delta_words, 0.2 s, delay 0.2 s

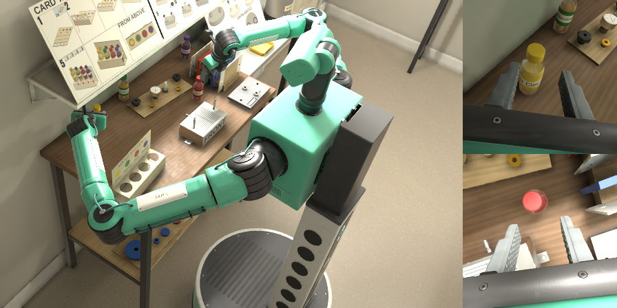R 80 1307 1632, -25 94 24, 68 0 73, 46. L -306 1326 1375, 3 48 87, 100 0 -3, 46. Base. Camera 1459, 10 73 68, 99 -13 0

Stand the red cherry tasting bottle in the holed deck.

R left 28 down 41 away 19 L left 1 down 1 tipaway 0 B500500500
